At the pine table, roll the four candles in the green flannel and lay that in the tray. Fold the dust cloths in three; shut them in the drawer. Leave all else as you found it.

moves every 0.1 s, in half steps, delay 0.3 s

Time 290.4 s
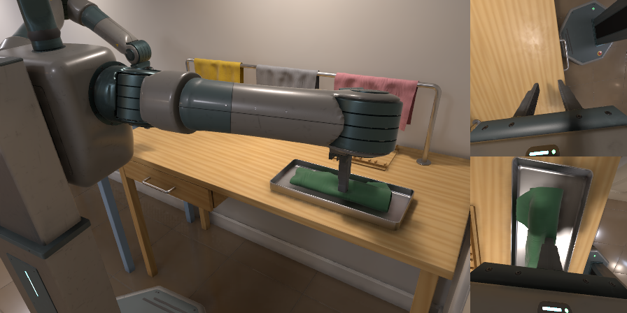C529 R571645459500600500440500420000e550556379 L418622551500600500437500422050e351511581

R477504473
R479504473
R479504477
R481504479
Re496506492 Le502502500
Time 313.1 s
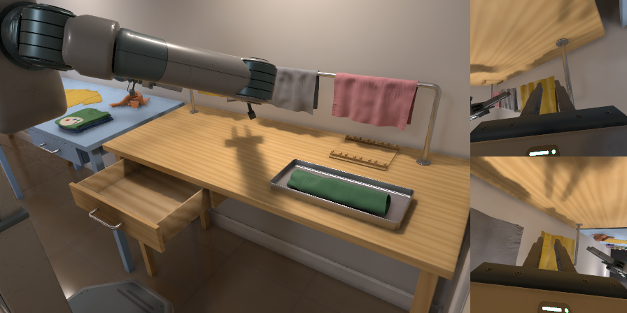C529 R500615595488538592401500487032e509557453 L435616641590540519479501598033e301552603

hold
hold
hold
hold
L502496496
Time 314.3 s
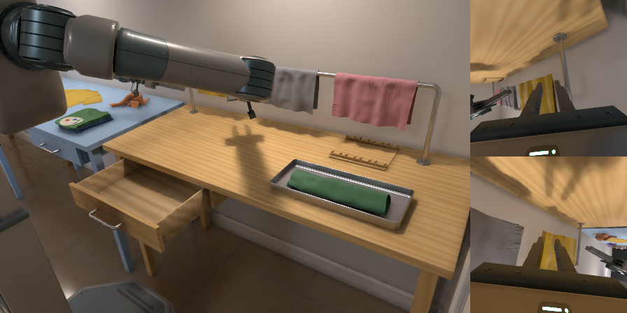C529 R501615597489538592401500488032e509557455 L437615643591537518481500598033e304552603

R489504529500496500500 L538514496500512500500e571476511
R488506535498496500500 L544514496502514500500e578480508
R488506537500496498500 L544514496502512500500e582484506
R488508539 L546514498e584490502
R488512541500498500500 L546514498500504500500e576498496
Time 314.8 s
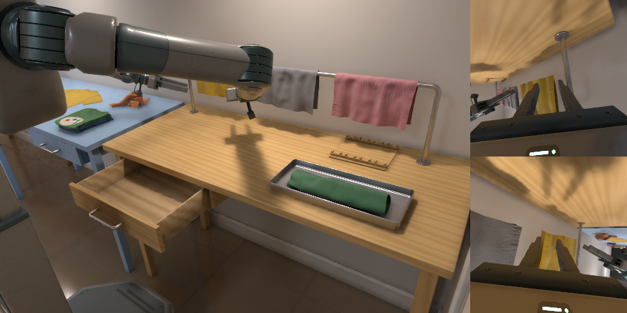C529 R500616600488537592401500487040e509551462 L441617643592537513486501599050e310550605

R490514543 L546516500
R490514543 L544516502
R490514537 L538514500
R493510526 L528510499
R495504514 L516504497
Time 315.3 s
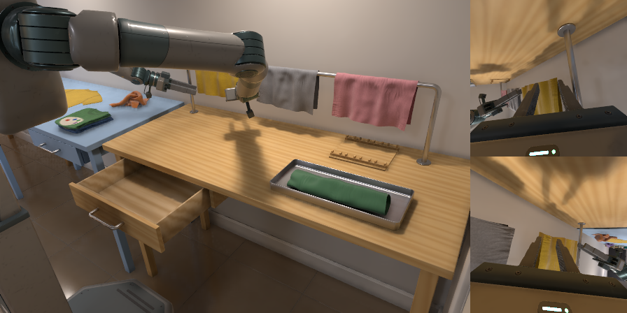C529 R498619609485537592401500484040e505546475 L451621643593537508491500600050e325548605

hold
hold
hold
hold
hold
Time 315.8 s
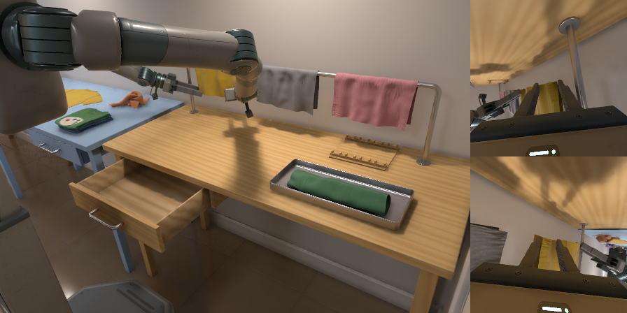C529 R497621615485537592401500484040e501546483 L457623643592537508491500600050e332550604

R498498496
R498500494
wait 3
R498498496500500500495 L498498498500500500495
R496498494 L496498496
R496496494500500500495 L494498496500500500495
R496496492 L494498494
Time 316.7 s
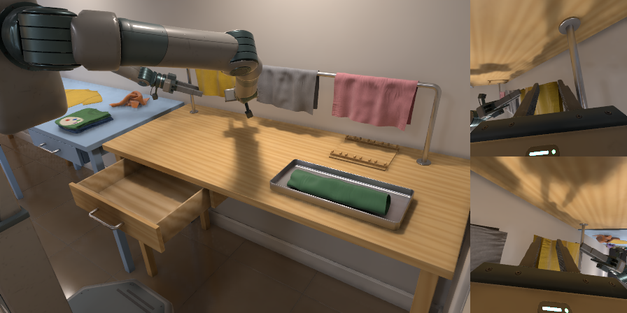C529 R497621614485537592401500484040e501547482 L457623643592537508491500600050e332550604

R498496492500500500495 L492498494500500500495
R498498490
R498498492500500500495 L492496494500500500495
R496498492 L494496494
R496498492500500500495 L492496494500500500495
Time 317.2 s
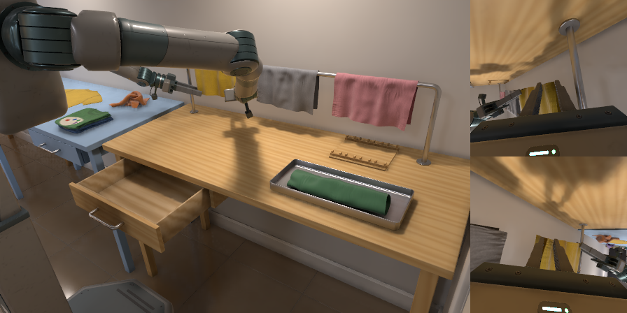C529 R497621614485537592401500484025e501547482 L456623643592537508491500600034e331550604

R496498492 L492498494
R498496492500500498496 L492498496500500500495
L494498496
R498496494500500500497 L496498496500500500495
R496498494 L496498496
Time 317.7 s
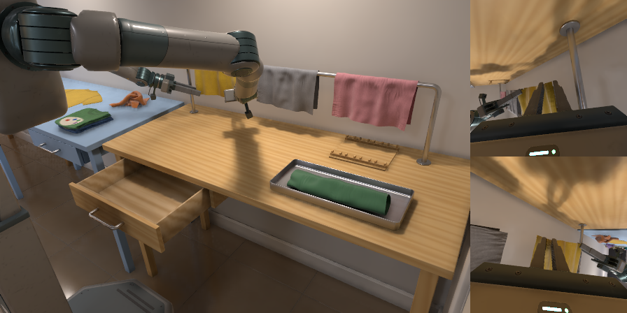C529 R496621613485537592401500484015e502547480 L455623642592537508491500600024e329550604

R496498494500500500497 L496498496500500500495
hold
R498498496 L498498496502500500497
hold
L500498498500500500497
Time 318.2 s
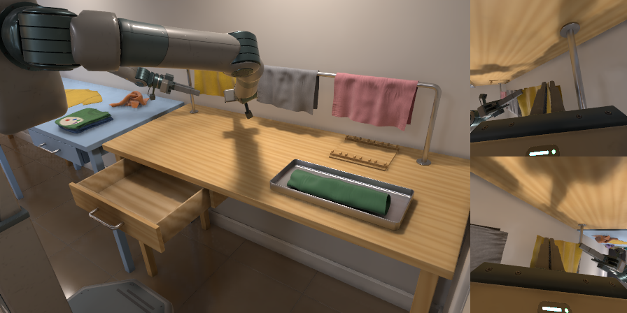C529 R496621612485538591401500484002e502547480 L454623642592537508491500600009e328550604

R498498498502500500505 L500496498
hold
R496498496 L500496496500500500505
R496496496 L498498496
hold
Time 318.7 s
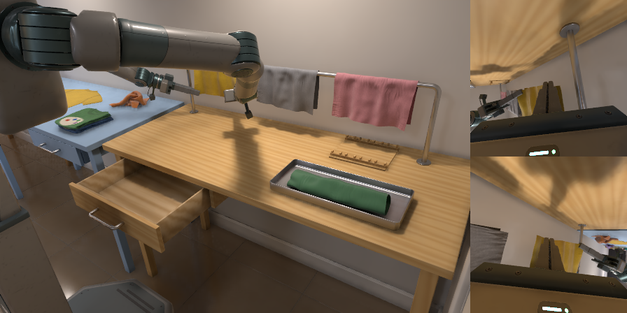C529 R496621612485538592401500484002e502547480 L454623642592537508491500600002e328550604

hold
hold
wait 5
R489486484496504502500 L491486486498498502500
R479478475490504504500 L485476475496496506500
R468474467488504505500 L478468469494496508500
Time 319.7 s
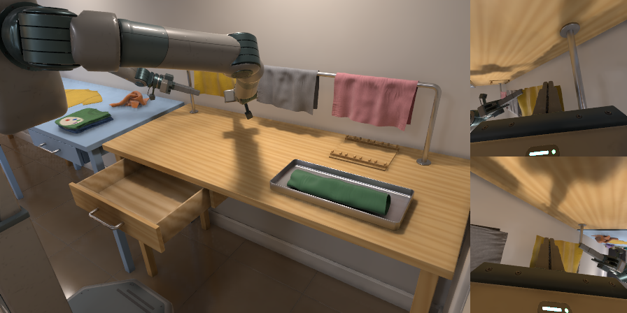C529 R496621612485537592401500484002e502548479 L454623642592537508491500600002e328550604

R470474465490502504500 L480468467494496508500
R474476467492502504500 L483472473494498508500
R482474469492504504500 L485476475494496508500
R481474471492504502500e496548460 L485476475494496508500
R481472471490506502500 L481472473492496508500
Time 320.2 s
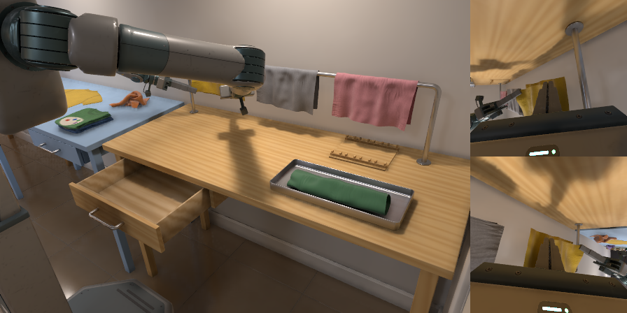C529 R493618608487543589401497486002e505554470 L451619638590542509489503599002e322546606

R474458461484508507500 L476456463489494515500
R470440453476512509500 L472438453483490521500
R469428447471514511500 L472426449479488527500
R470424449469514512500 L472424449479486529500
R474424455467514514500 L474426453479486531500
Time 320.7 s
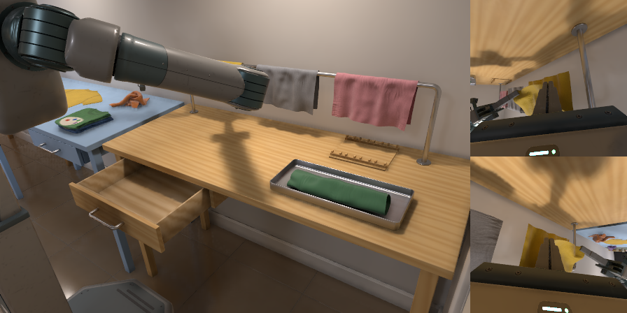C529 R489612601489549586401493491002e505563460 L447613632587549510485507599002e317539607

R476430461467512514500 L476430457479486531500
R480440467471512511500 L478440467481488527500
R485452473476508509500 L481450477485490523500e584342458
R487462477482508507500 L483460483489490519500e566382461
R487464481484506507500 L487464483491490516500e541424472
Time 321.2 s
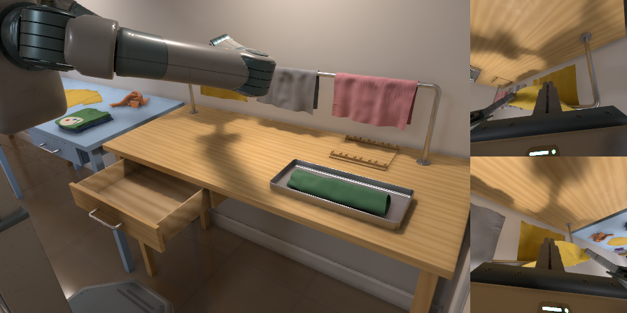C529 R484597592492567574401484504002e509554459 L442597623575566509473518595002e320509608

R483458477480508507500 L485458473489490519500
R481450471474510509500 L482452461485488523500e478490499
R476442463469514512500 L478442455479488527500e460510508
R474440459467514514500 L474440451477486529500e464518510
R474440457465514514500 L472440453477486529500e476518509
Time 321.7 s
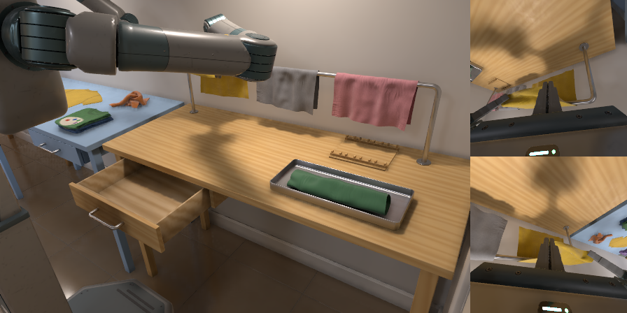C529 R481589587492576564403479512002e510546462 L439589620564576508463521591002e330484601

R474442455465514514500 L472444455477486529500e490510504
R474444453465514514500 L472446455477484529500e502504502
R472446453467514512500 L472446453479484529500e512502499
R470450451467514512500 L470450449479484529500
R468452449467514512500e488452533 L469452447479486529500
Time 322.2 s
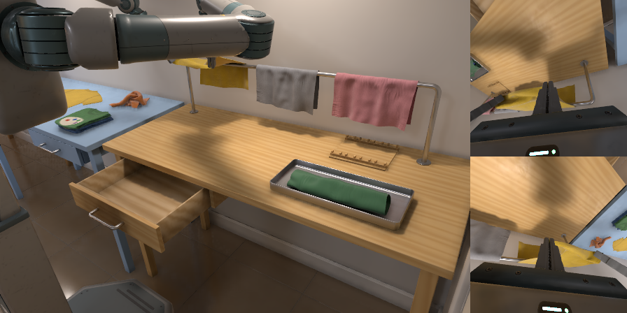C529 R476577579490589545407475527002e510534469 L434577611547588501449525582002e324485602

R465458446467516514500e489458529 L465458446479486529500
R465464442467516514500e489462525 L463462442479486531500e524484491
R463472436465514514500 L461470438479486531500e529480487
R459476434465514514500 L459476436477484531500e529480487
R455480432465514514500 L455482432477484531500
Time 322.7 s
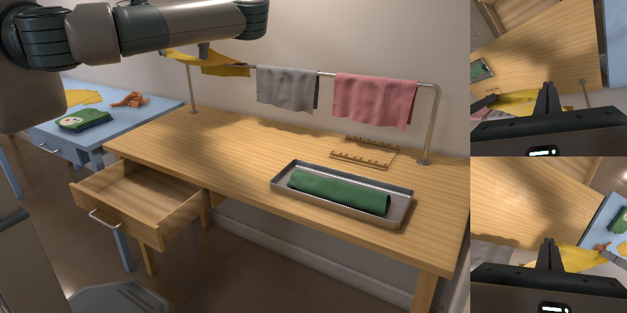C529 R470567569485596524413476543002e508523474 L428568601528596492436525572002e326481600

R453484430467514512500 L453484430479484529500
R457486436471512511500 L457486436481488527500
R465488448474510509500 L464486450485490521500
R478490465 L476492465489492515500
R489494481490504502500 L487496483494496508500
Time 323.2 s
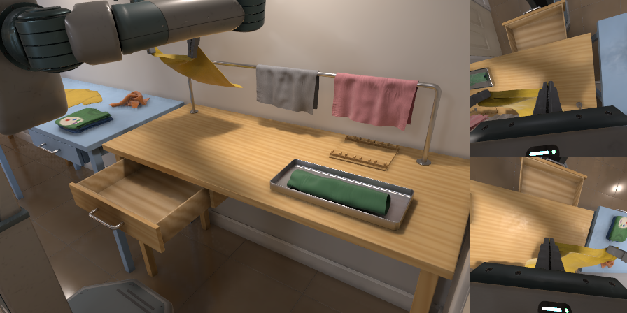C529 R461563556478597503420480557002e507518477 L419563587509597479423520561002e330477598

L494498492
hold
hold
hold
hold
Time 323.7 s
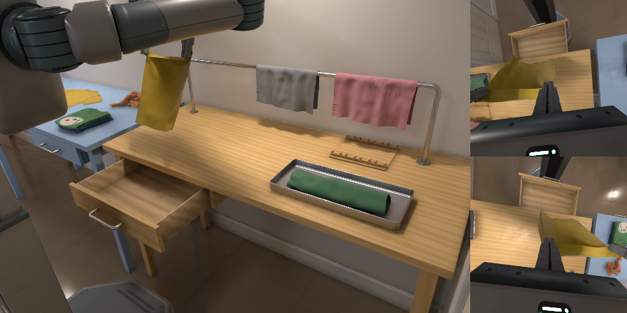C529 R458562550474596494423483562002e507518478 L416562582502596473420518557002e331476597

hold
hold
hold
hold
hold
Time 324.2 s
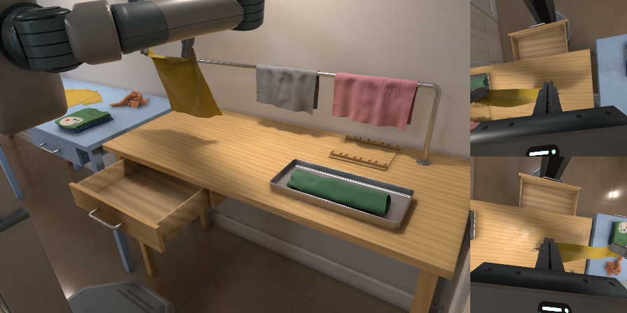C529 R458562550474596494423483562002e507518478 L416562581502596473420518557002e331476597

hold
hold
hold
hold
hold
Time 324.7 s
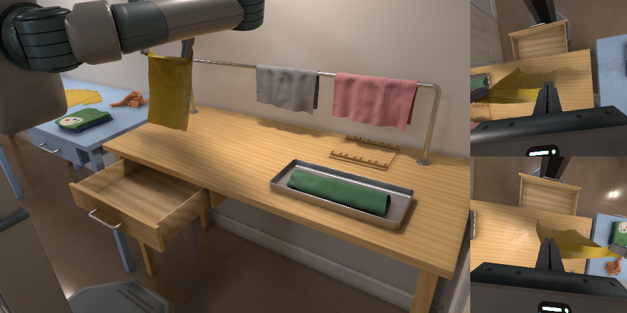C529 R458562550474596494423483562002e507518478 L416562582502596473420518557002e331476597

hold
hold
hold
hold
hold
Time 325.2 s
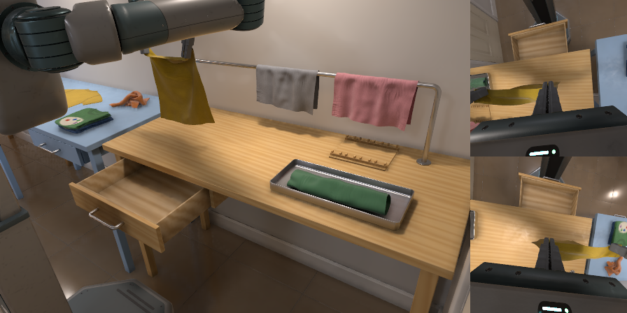C529 R458562550474596494423483562002e507518478 L416562582502596473420518557002e331476597

hold
hold
hold
hold
hold
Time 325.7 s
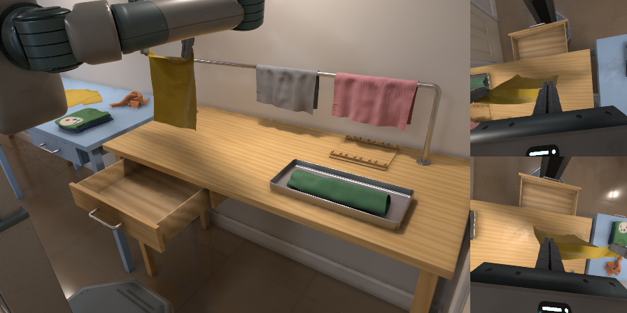C529 R458562550474596494423483562002e507518478 L416562582502596473420518557002e331476597

hold
hold
hold
hold
hold
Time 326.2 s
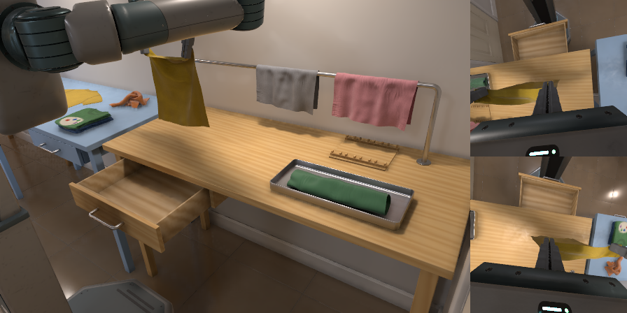C529 R458562550474596494423483562002e507518478 L416562582502596473420518557002e331476597

hold
hold
hold
hold
hold
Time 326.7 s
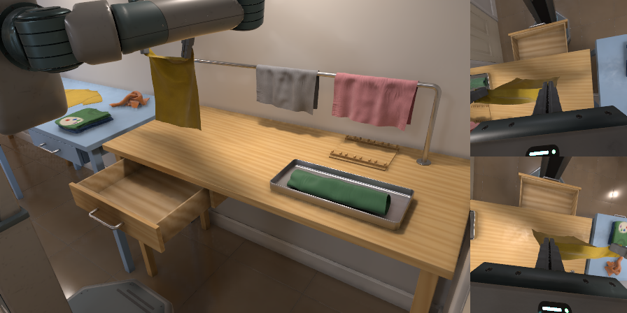C529 R458562550474596494423483562002e507518478 L416562582502596473420518557002e331476597

hold
hold
hold
hold
B498500500
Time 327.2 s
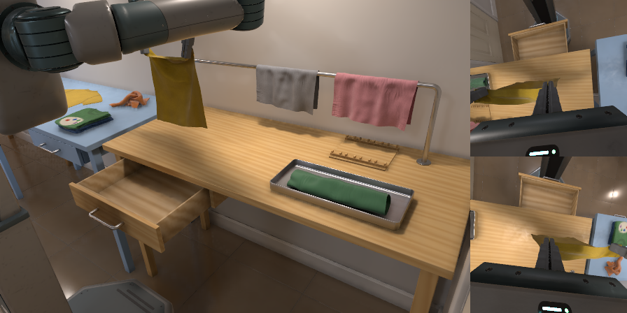C529 R458562550474596494423483562002e507518478 L416562582502596473420518557002e331476597

B488498500
L498498498 B473494501
B457491501
B447489501
B442489501
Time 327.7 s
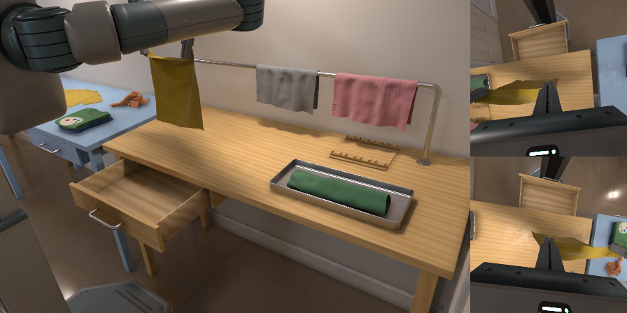C529 R457563549474596494423483562002e506518476 L415563580502596472420518557002e330476596

B443489502
B450490501
B463492501
B479496501
hold
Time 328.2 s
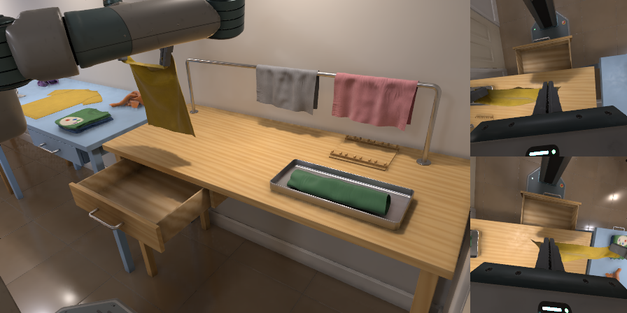C529 R443561522474596495423483561002e494518453 L401561553502596473419518557002e318476572

hold
hold
hold
hold
hold
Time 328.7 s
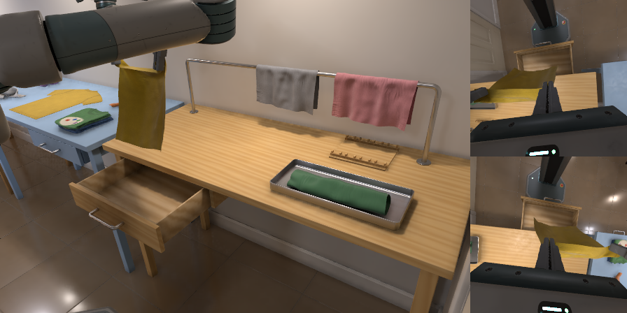C529 R441562517474596494423483561002e489518445 L398563548502596473419518556002e314477563

hold
hold
hold
hold
hold
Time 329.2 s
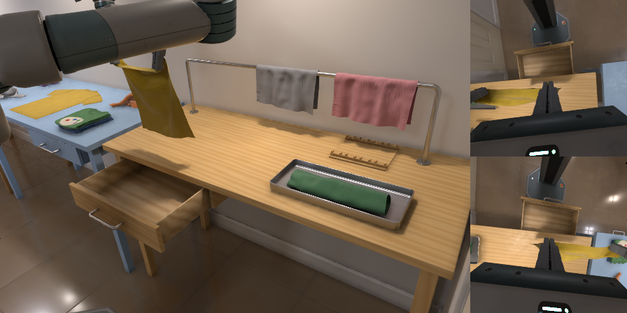C529 R440561516474596494423483561002e490518444 L398562547502596473419518556002e313476563

hold
R498498496500500500500 L498498496500500500500
R498500496 L498502496
R493508488 L493510488
R487518477 L487518477
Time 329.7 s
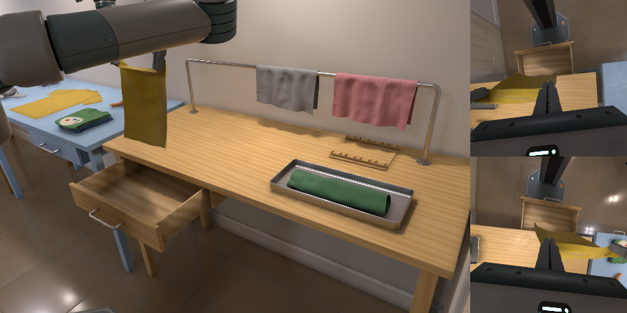C529 R440562516474596494423483561002e490518444 L398562548502596473419518556002e313476563

R480532459 L478530461
R473540447 L474538449
R471548443 L469546445e496508504
R471552445500502500500 L471552445500502500500
R474558451 L476558451
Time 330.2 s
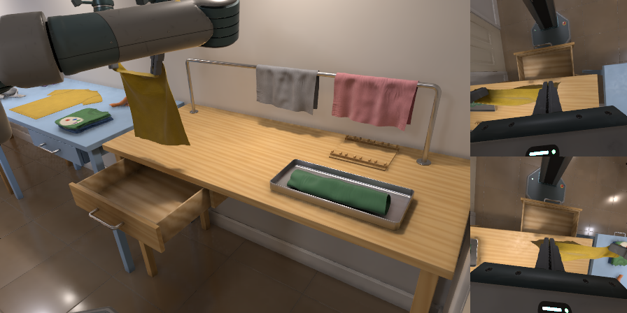C529 R438565513474596494423483561002e491519442 L396566544502596473419518556002e313477563

R478564457 L478564459
R482570465 L482570467
R487574473 L485574473e518530509
R489576481 L489576481
R493578486 L491578486
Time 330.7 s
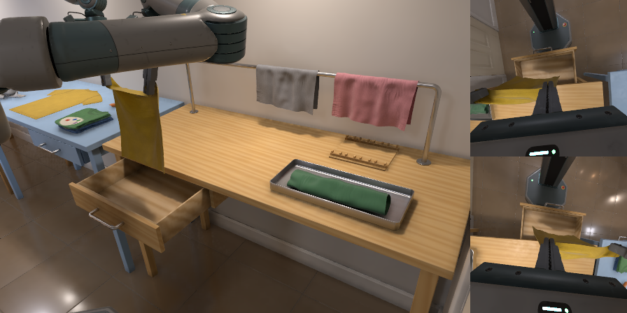C529 R433577502474596495423483562002e494527435 L391578534502596473420518557002e312479564

R496578490 L494578492e513564521
R498580494 L496580496e515570521
R498580496 L498580498e515568519
R498576496 L498576498
R498562498 L498562496
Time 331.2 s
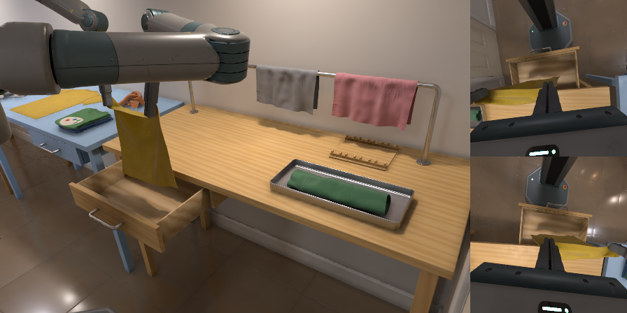C529 R431594499474596494423483562002e494537432 L389594530502596472420518557002e315487567

R498546498 L498546496
R498526498 L498526498
hold
hold
hold
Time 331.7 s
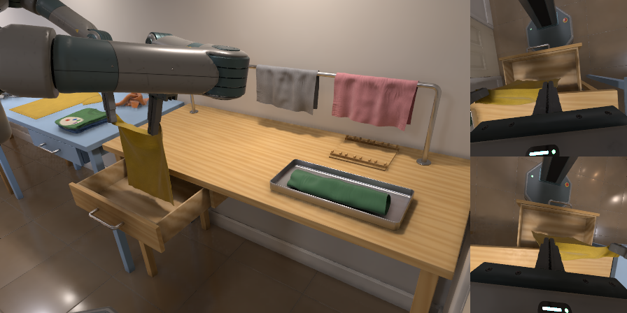C529 R431608499474596494423483562002e493545430 L389608530502596472420518557002e318498570

L498498498
hold
R500498498
R502500498
hold
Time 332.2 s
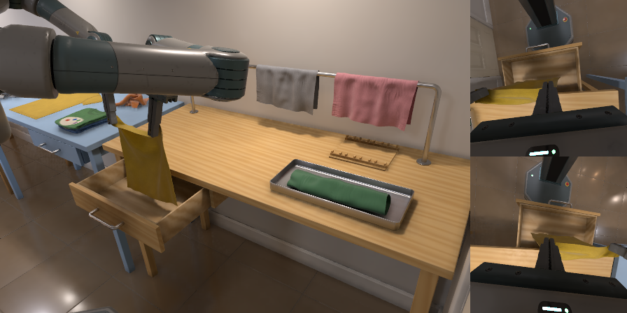C529 R431609499474596495423483562002e493546430 L389609530502596472420518557002e319499570

hold
hold
hold
hold
hold
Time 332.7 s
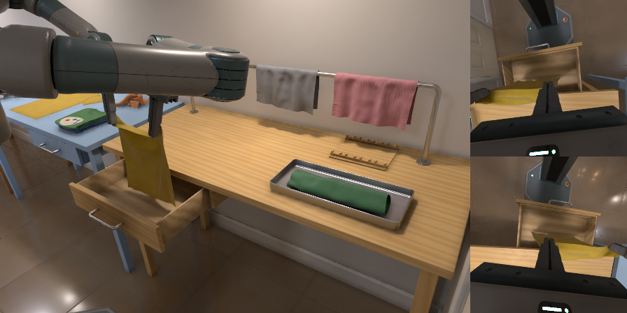C529 R431609499474596495423483562002e493546430 L389609530502596472420518557002e319499570

hold
hold
hold
hold
hold
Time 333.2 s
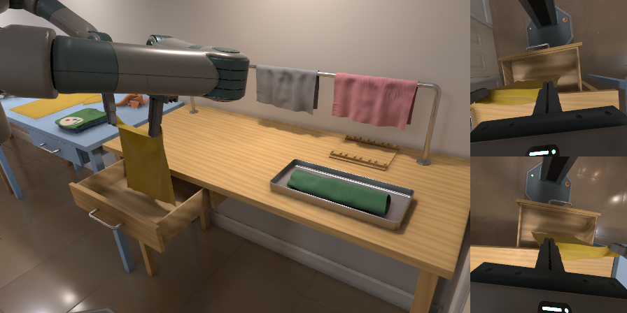C529 R431609499474596495423483562002e493546430 L389609530502596472420518557002e319499570

hold
R502508502 L500500502
R504518506 L504502506
R504528508 L504506508
R504530506 L504508506
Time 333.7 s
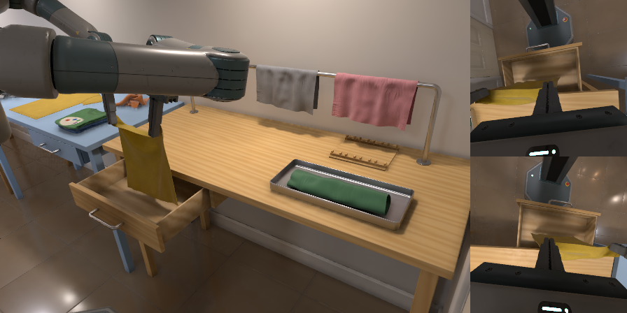C529 R431609499474596495423483562002e493546430 L389609530502596472420518557002e319499570

R502532502 L500512502
R498530498e496510500 L498516498e502524502
R494530494 L494522494e498534506
R492528490 L492526490e494542508
R487528485 L487528485
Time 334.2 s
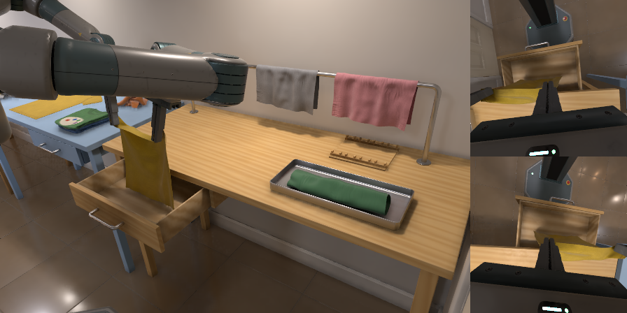C529 R432615500474596494423483562002e492548430 L390611531502596472420518557002e319501570

R485528479 L483528479
R481530471 L479530473
R478530467 L474530469
R474534463 L472534465e498530504
R472536463 L470538463e492542506
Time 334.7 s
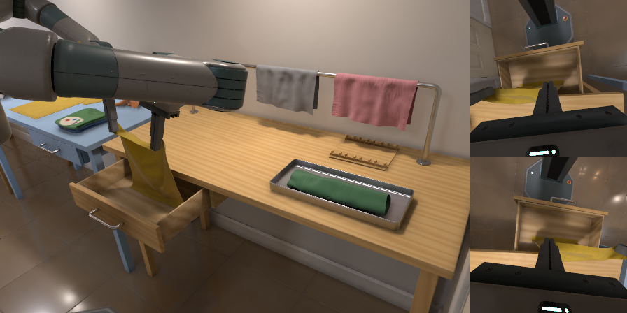C529 R430621498474596495423483562002e492551429 L388617529502596472420518557002e318507571

R470540461 L468540461e490548506
R470542459 L468542461e494548504
R470544459 L468542461e490552504
R470544459 L470544459e490560504
R470544461e494522490 L470542461e492556502
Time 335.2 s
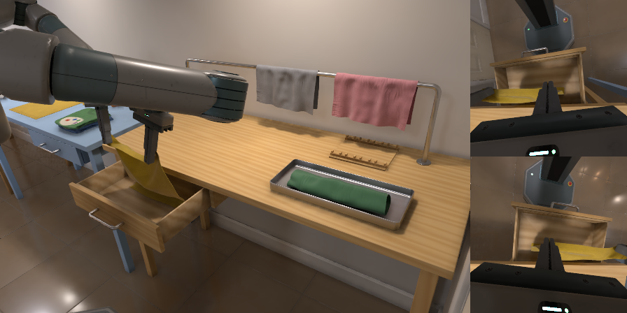C529 R425629491474596495423483562002e491556426 L383624522502596473420518557002e317513572

R472542461e491528484 L470542461
R474540465e491528484 L472540465
R476538467e491528484 L474538469
R481532473 L481530475
R485524481 L485524481
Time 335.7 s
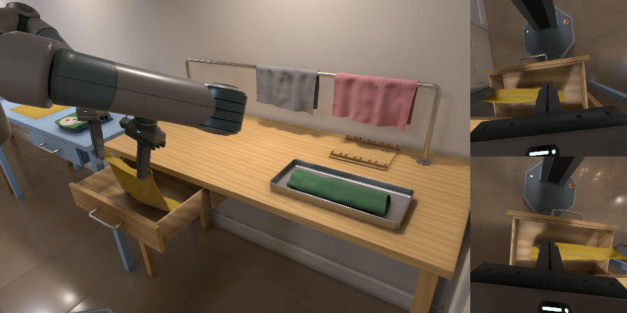C529 R419638483474596495423483562002e490562422 L377634514502596473420518557002e316523573

R491514488 L489514488
hold
hold
hold
hold
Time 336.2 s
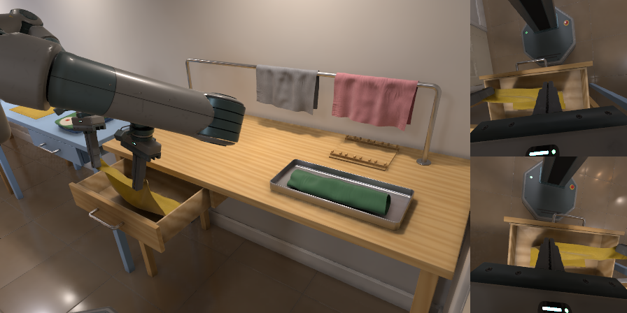C529 R416644479474596495423483562002e489566420 L374639509502596472420518557002e316529572

R500502500 L500504500
R502508502 L502510504
R506516508 L506516510
R513522513 L511522516
R517528521 L517528521
R521532527 L521534527
R524536533 L524538533
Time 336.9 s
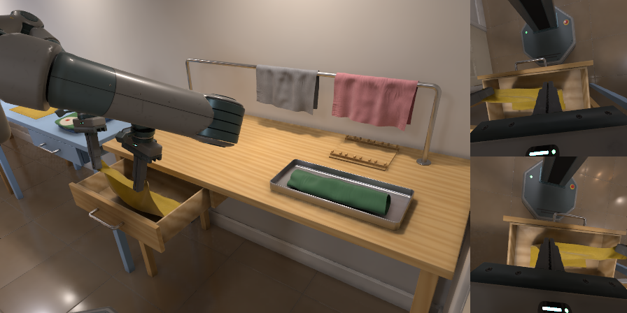C529 R416646479474596495423483562002e489567420 L374642510502596472420518557002e316530572

R528538537 L526542535
R528540537 L528544537
R530540537 L528546537
R528538537 L528544537
R528536535 L526544535
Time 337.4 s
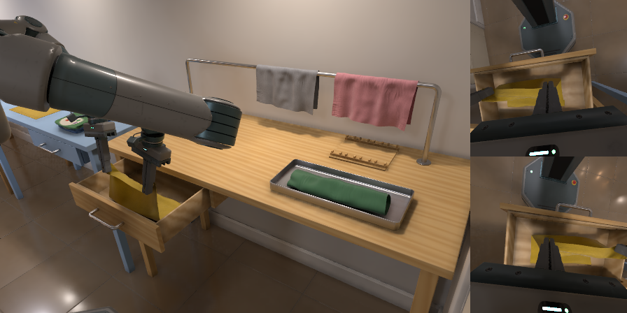C529 R421654486473596494423483562002e487569422 L379649516502596472420518557002e319535571

R526534533 L524542533
R521532529 L521540529e520524491
R517530523 L517538523
R513530515 L513538515
R506530506 L504540508
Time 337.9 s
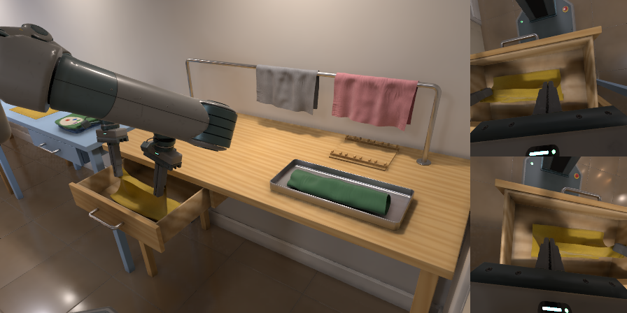C529 R427662493474596494423483562002e484572425 L385659524502596472420518557002e322541570

R498532498 L498540498
R492532490e490514502 L491540488
R485534483e492514498 L487538483
R483532477 L481538475e494540490
R481530473 L479536473e482546491
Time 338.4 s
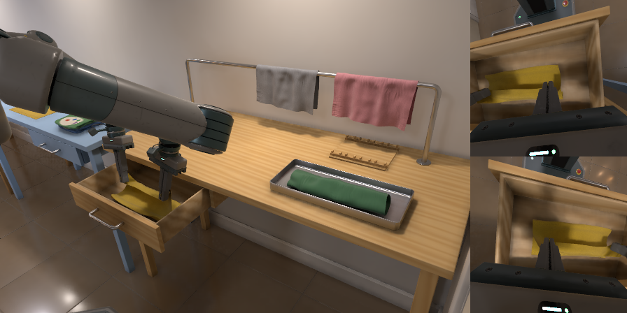C529 R429669496474596494423483562002e482575427 L387668526502596472420518557002e325547568

R479526471 L477530471e480544491
R479522471 L479524473
R479518473 L481518475
R483512477 L481514477
R487508483
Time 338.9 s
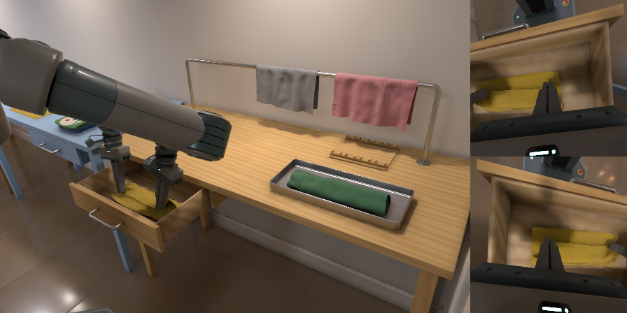C529 R425675491474596495423483562002e480578426 L383675521502596472420518557002e323555566

hold
hold
hold
L498500498
hold
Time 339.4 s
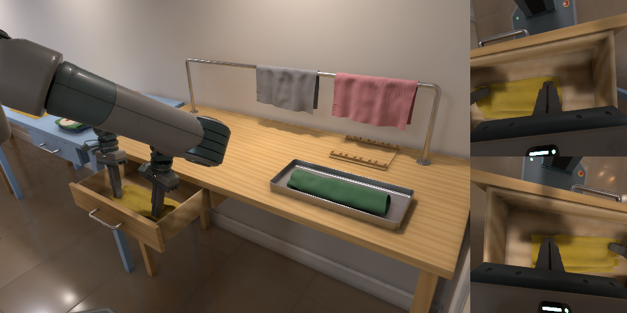C529 R422678488474596495423483562002e480580423 L381678518502596473420518557002e321557565

R504488506 L502490504
R513472515 L511472516
R521452527 L519450527
R524436531 L524432533
R517426523 L515420523
R504418504 L502410504
R487414481 L485406481
